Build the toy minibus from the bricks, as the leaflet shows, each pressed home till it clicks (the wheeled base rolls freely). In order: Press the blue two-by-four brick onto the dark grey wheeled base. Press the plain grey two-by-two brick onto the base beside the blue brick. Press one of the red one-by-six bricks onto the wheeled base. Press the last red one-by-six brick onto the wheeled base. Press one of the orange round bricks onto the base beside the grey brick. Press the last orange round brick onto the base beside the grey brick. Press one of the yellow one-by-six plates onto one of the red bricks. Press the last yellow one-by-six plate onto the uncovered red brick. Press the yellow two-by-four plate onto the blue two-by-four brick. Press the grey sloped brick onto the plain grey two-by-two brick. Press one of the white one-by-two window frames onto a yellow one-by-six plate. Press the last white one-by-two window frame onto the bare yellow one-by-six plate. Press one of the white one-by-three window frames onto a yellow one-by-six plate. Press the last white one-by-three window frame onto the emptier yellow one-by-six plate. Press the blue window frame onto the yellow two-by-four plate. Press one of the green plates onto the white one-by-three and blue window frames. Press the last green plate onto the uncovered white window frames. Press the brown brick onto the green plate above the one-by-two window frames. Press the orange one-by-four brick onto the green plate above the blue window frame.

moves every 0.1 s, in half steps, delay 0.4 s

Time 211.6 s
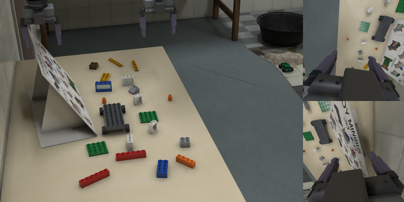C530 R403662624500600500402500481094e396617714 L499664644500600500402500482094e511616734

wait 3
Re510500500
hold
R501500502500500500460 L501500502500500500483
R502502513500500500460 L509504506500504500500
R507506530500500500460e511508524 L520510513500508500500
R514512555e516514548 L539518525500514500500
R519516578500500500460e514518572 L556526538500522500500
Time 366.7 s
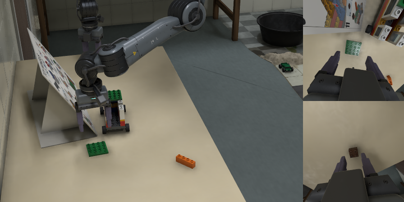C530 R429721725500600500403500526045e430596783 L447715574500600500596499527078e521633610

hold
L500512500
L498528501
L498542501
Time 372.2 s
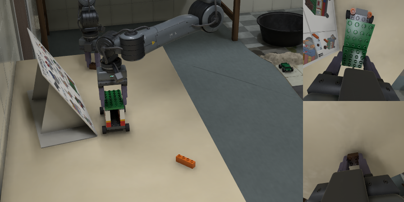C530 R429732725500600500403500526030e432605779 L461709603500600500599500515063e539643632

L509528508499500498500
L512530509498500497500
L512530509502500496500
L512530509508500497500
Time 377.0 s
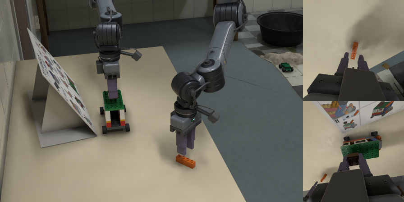C530 R460701603500600501485499599030e447643693 L518721551500600500563500578030e558641623

hold
R499506498 L500512503
R498510497 L500524503
R498508497 L500538503
R499506498 L500546500
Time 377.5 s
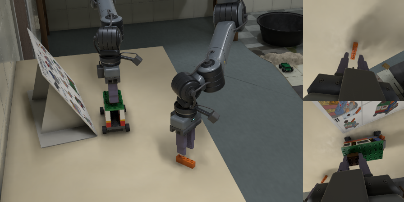C530 R461704603500600500485500599030e448642692 L518721551500600500563500578030e557641623

R500506500 L501540502e500496490
R501508502 L503526500500500500470e496498495
R499512506 L498514501
R499514508503500500500
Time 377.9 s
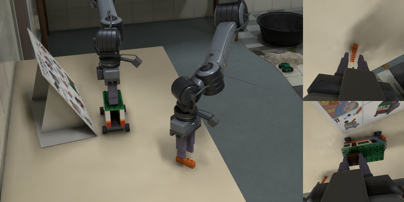C530 R460705602500600500485500599030e448642691 L518726551500600500563500578030e559641621

R500520510
R499522508
R500520510
hold
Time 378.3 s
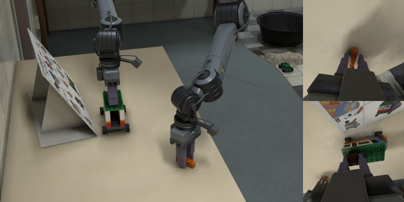C530 R460706602500600499485501599030e449642691 L518732551500600500563500578027e559640619

hold
hold
L501500502
hold
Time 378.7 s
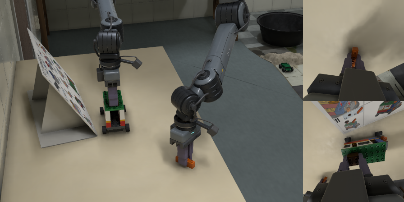C530 R460707602500600500485500599030e449642691 L518732551500600500563500578015e559640619

L502500503
hold
hold
hold
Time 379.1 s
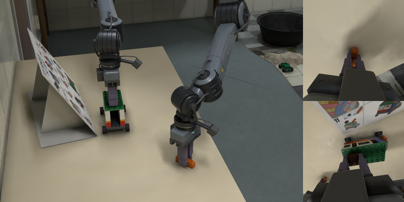C530 R460707602500600500485500599030e449642691 L518732551500600500563500578015e559640619

hold
R499512506
R500506503502500499510
R500504503500500500509
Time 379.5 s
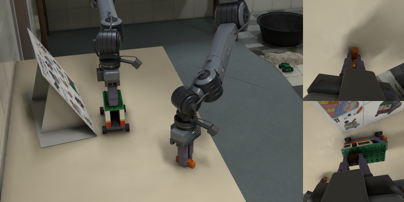C530 R460707602500600500485500599030e449642691 L518732551500600500563500578015e559640619

hold
hold
R502498499 L500498500
R502486499 L500488500
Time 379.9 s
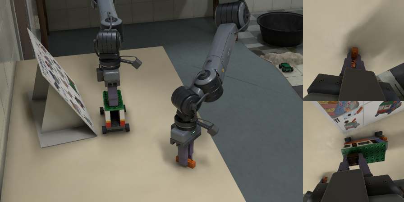C530 R460707602500600500485500599030e449642691 L518732552500600500563500578015e559640619

R497470502 L496474505
R485458524 L488460517500496500500
R473458548 L474452532500490500500
R461484572 L455454554502482499500
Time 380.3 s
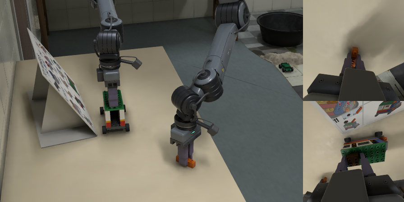C530 R460707603500600500485500599039e449642692 L518732552500600500563500578015e559640619

R452512586 L443460571502476499500
R448526594 L436462578500474500500
R448528594 L436460578500474500500
R450528590 L437460575500476500500
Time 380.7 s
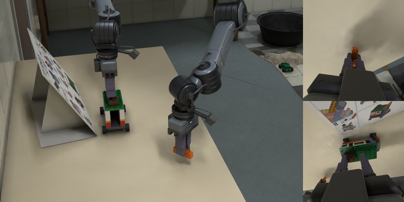C530 R457699607500600500485500599039e445643697 L515724555499600500560501580015e558642626

R450528590501500502531 L435460574500476500500
R449528591 L435462577502474499500
R450528590 L435462577503474500500
R454528585500500500500 L435460577500476500500
